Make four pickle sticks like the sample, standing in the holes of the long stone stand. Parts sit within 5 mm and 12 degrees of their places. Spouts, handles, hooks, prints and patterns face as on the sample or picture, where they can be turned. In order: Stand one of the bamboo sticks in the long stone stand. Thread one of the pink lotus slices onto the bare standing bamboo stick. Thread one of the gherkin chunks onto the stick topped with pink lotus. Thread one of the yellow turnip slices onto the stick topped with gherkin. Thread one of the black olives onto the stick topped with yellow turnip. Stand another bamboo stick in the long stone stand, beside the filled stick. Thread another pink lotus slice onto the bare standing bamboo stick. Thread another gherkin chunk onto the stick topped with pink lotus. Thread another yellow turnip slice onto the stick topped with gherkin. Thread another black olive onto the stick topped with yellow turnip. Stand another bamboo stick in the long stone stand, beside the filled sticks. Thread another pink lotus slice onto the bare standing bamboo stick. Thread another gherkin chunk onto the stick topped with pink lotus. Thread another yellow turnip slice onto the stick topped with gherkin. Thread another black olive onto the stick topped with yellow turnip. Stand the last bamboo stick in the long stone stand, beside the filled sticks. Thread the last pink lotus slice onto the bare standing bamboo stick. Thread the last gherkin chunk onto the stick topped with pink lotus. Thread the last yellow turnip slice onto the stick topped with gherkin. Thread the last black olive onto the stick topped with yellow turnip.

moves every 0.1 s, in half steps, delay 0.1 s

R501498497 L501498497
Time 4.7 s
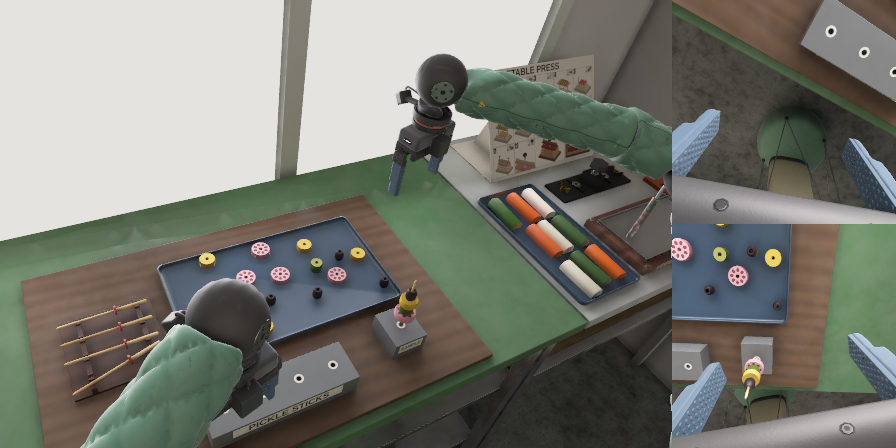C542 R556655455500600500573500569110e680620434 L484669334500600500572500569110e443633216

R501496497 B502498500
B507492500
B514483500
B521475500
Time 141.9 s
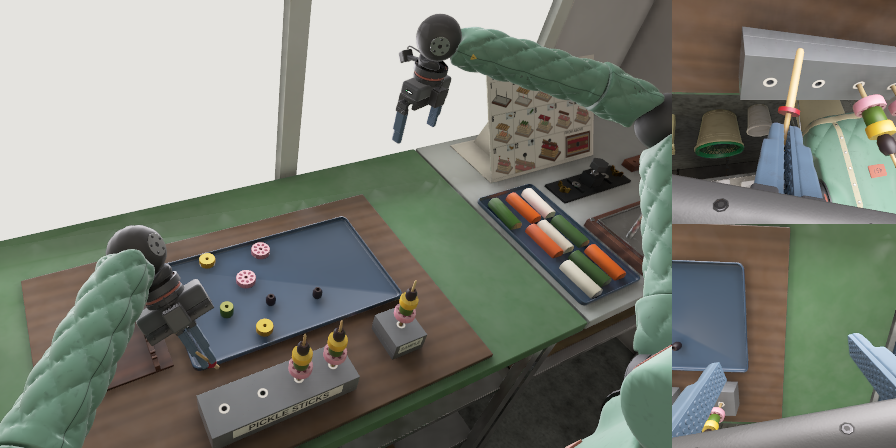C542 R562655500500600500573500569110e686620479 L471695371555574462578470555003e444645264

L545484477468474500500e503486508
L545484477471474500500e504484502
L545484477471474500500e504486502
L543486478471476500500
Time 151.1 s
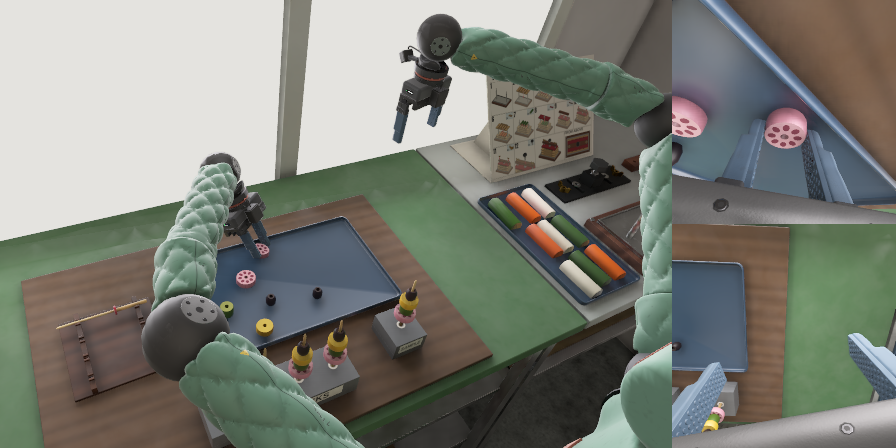C542 R562655500500600500573500569110e686620479 L482727468546586479540500591034e468654354

L502434492
L500418483
L502410460e494464477
L500416432e482456452
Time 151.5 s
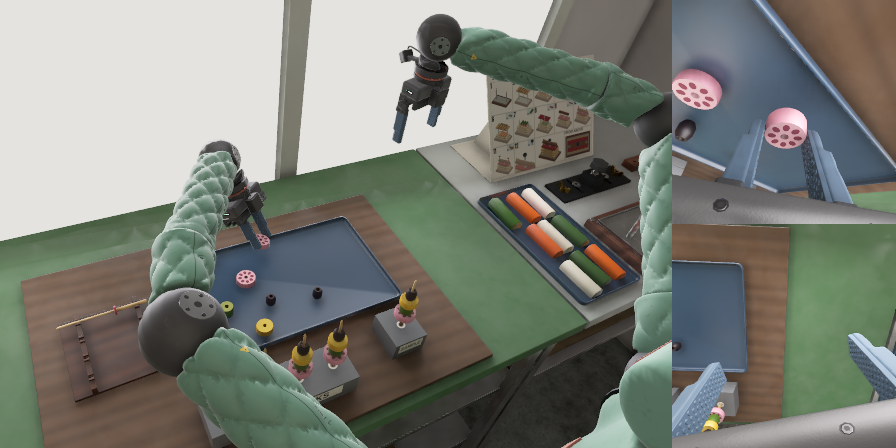C542 R562655500500600500573500569110e686620479 L482716467546586480540500591034e467648351

L499434409e470462431
L499448395e464472418
L500456389500502500500e463478414
L500458389e467480411
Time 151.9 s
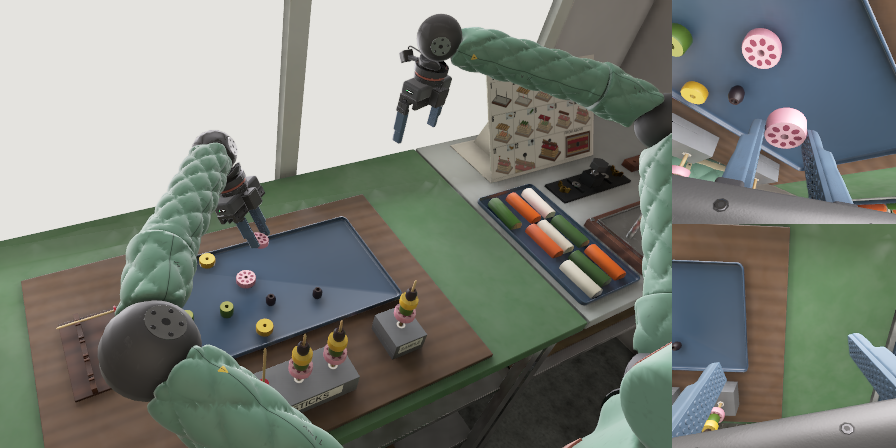C542 R562655500500600500573500569110e686620479 L482701448546587480540500591034e459636329

L501460391e471484414
L501460388e474486409
L500460389e478488411
L499458387e482490409
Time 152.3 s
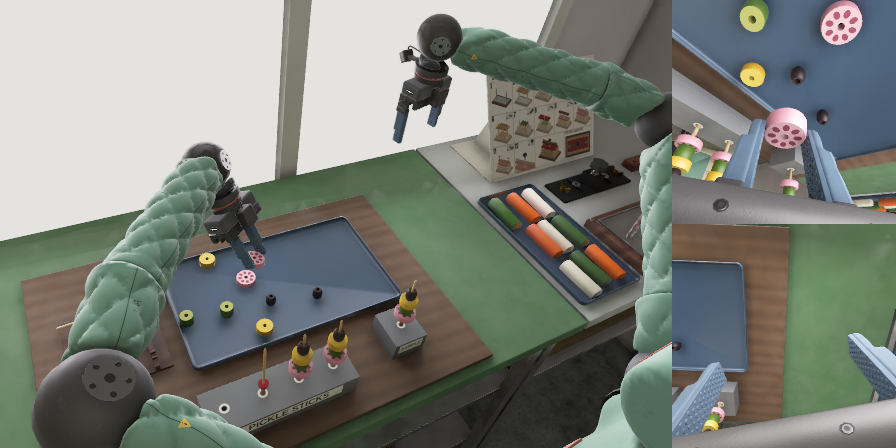C542 R562655500500600500573500569110e686620479 L483694429545587480541500591034e454631312

L500458389e484494412
L500460389e487496410
L500460389e490500410
L500460389e494502410
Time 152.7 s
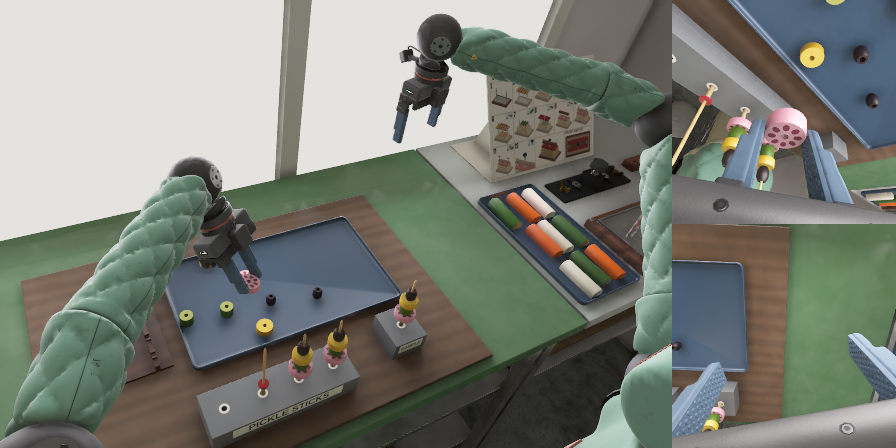C542 R562655500500600500573500569110e686620479 L482686406545587480541500591034e450628290

L500462396499502498500e497504417
L499466406
L500472425
L499480445
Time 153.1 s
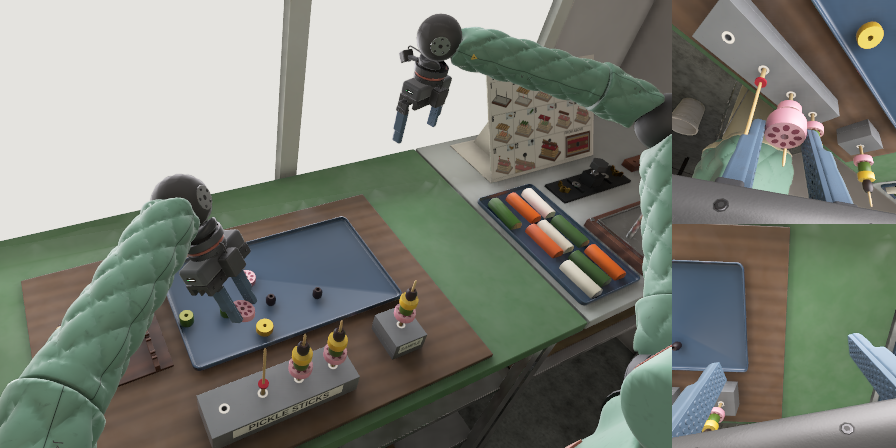C542 R562655500500600500573500569110e686620479 L482679385546587480542499591034e450628269

L500486464
L502490477
L502494489
hold
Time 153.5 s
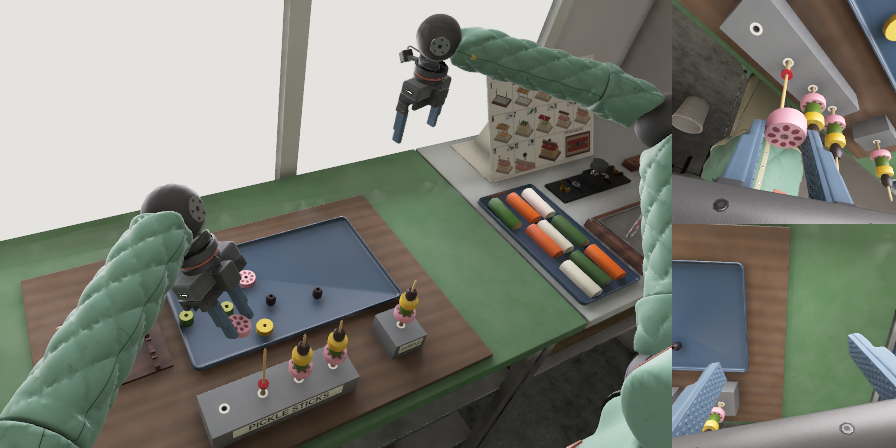C542 R562655500500600500573500569110e685620479 L482676377546586479542500591034e450629261

hold
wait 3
L504496499
hold
hold
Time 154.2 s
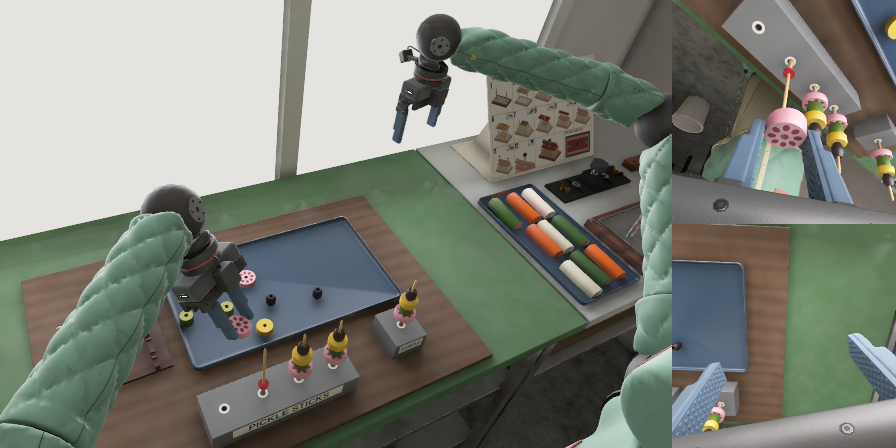C542 R562655500500600500573500569110e685620479 L482676377546586479542500591034e450629261

hold
L516500492
L532500483e501496502
L548500477
L551500475
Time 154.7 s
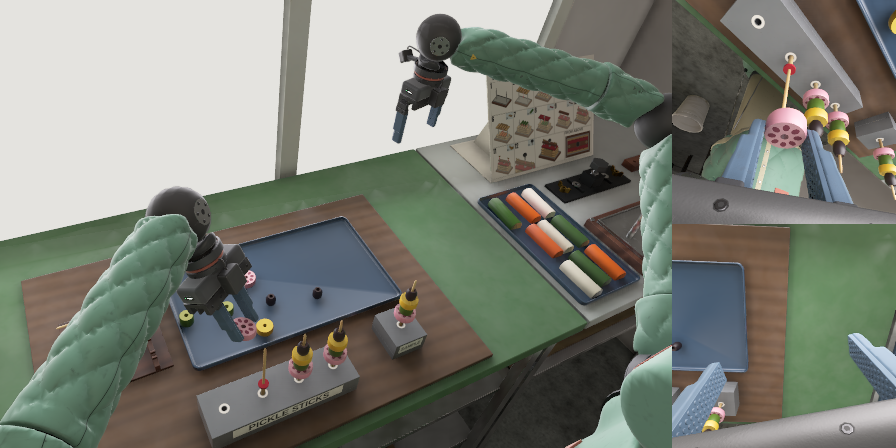C542 R562655500500600500573500569110e686620479 L485677375546586479542500591034e450629260

L540508480
L525512488
L510516493500500500500
L505520497
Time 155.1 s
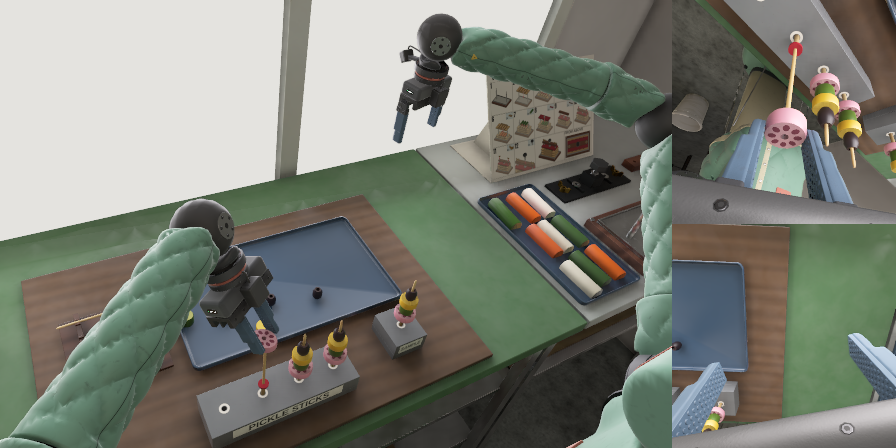C542 R562655500500600500573500569110e685620479 L493678372546586479542500591034e450629257

L502520499
L502518499500500500518
hold
hold
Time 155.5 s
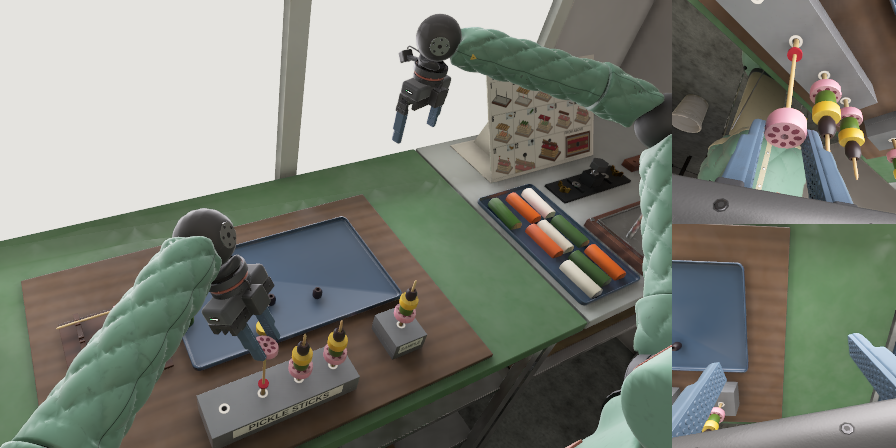C542 R562655500500600500573500569110e685620479 L494682372546586479542500591038e450631258

hold
hold
hold
L499482498507500514500e507482503
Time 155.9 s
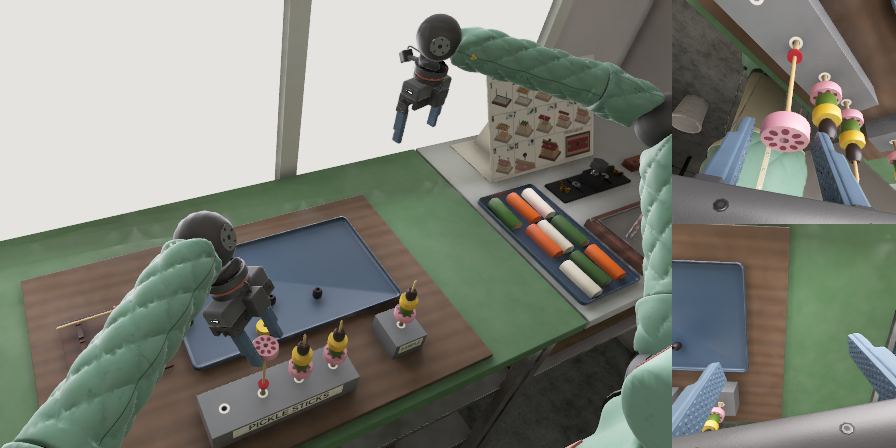C542 R562655500500600500573500569110e685620479 L494683371546586479542500591052e450631258

L497470499514500527500e514468495
L499464498515500533500
L502474499515500533463
L500486500515500533500
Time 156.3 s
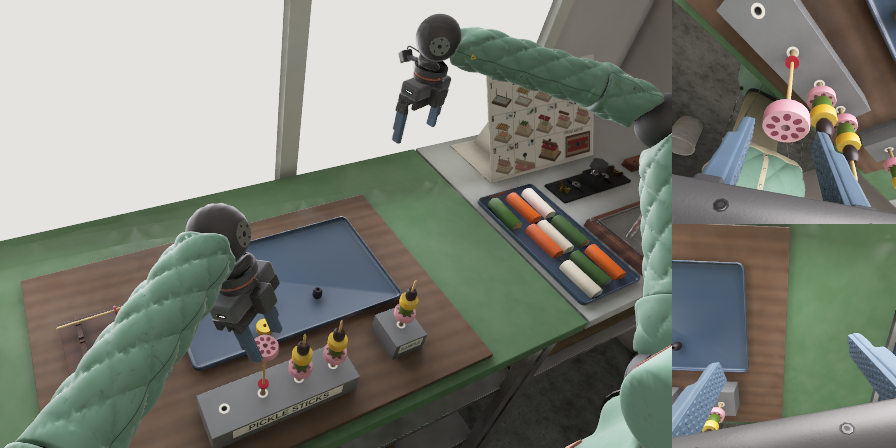C542 R562655500500600500573500569110e686620479 L493679372532593485542500591052e452626255

L499498498516500535500
L499506498515500533500
L499506498514500532500e509482499
L500502500509500520500
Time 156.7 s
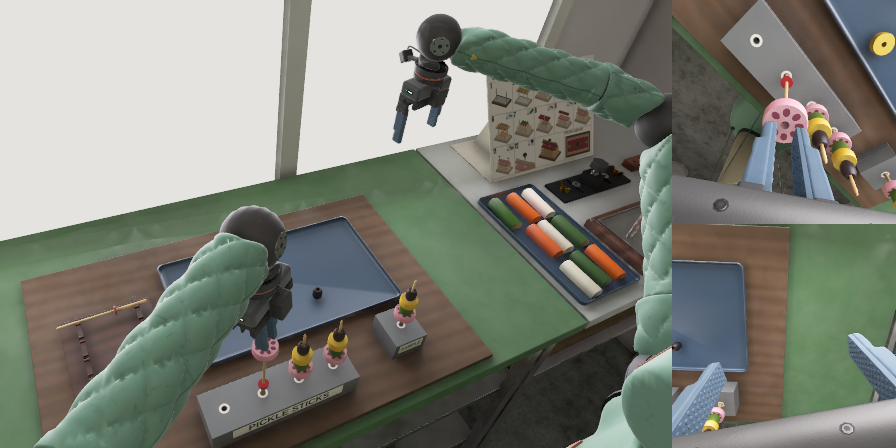C542 R562655500500600500573500569110e685620479 L493678372509600496542500591015e454622252

hold
hold
hold
hold
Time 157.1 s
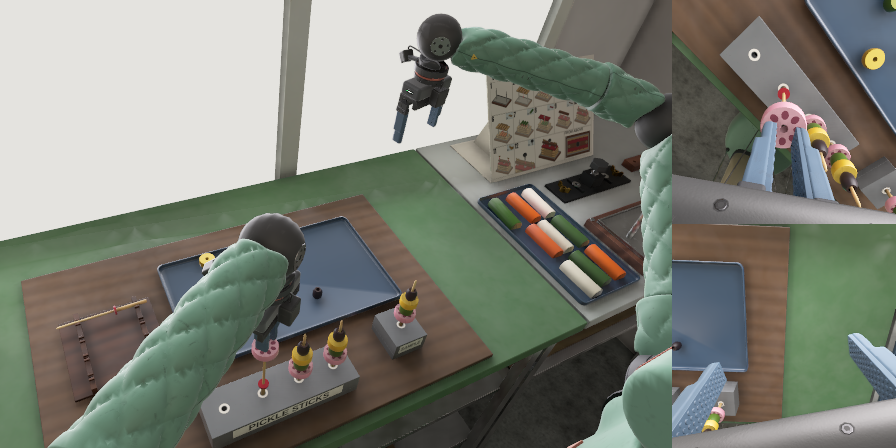C542 R562655500500600500573500569110e685620479 L493679372500600500542500591015e455620251

hold
L502498496
L501498494
hold
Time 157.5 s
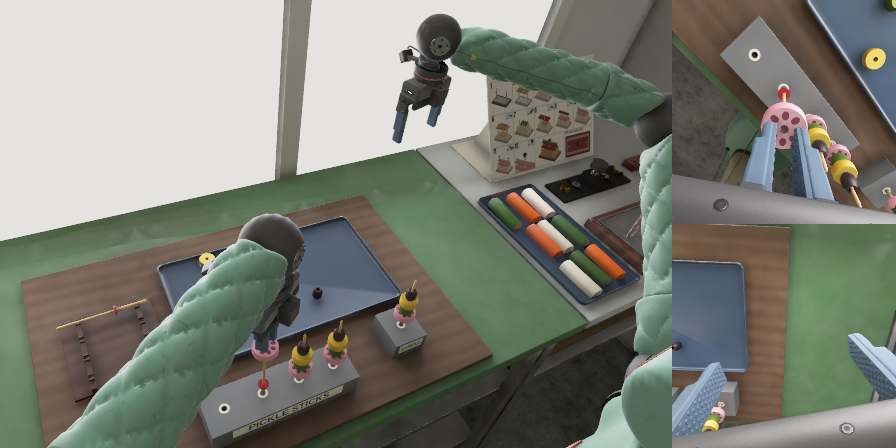C542 R562655500500600500573500569110e685620479 L493679372500600500542500591015e455620251

hold
hold
L502508499
L503518501
L502524499
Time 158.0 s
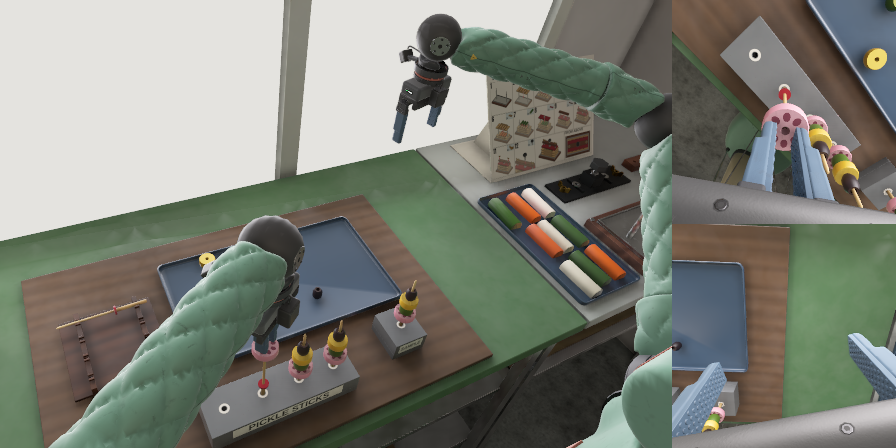C542 R562655500500600500573500569110e685620479 L492680372500600500542500591015e455621251

L502524499
L501534497
L501544497e490514514
L501552497e490516514
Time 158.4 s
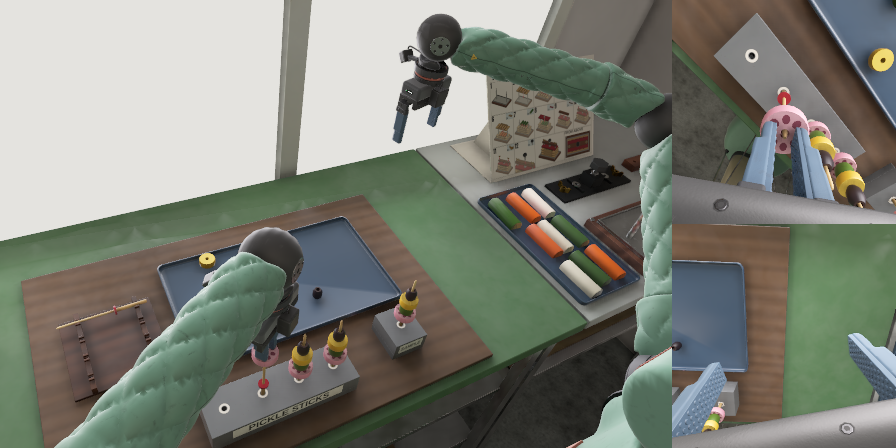C542 R562655500500600500573500569110e685620479 L493686372500600500542500591015e454623251

L501554497e488518515
L501554497e487522516
L501552497e487522516
L501546497e490520517
